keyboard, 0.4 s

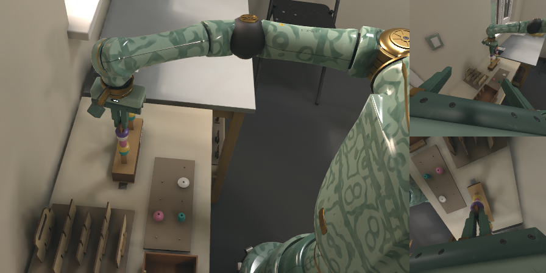R -117 731 582, 0 100 1, -98 0 17, 7. L 126 465 86, -60 34 72, 80 34 50, 110. Camera 953, 10 79 60, 99 -12 0

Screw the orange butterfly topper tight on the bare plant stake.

R> z29
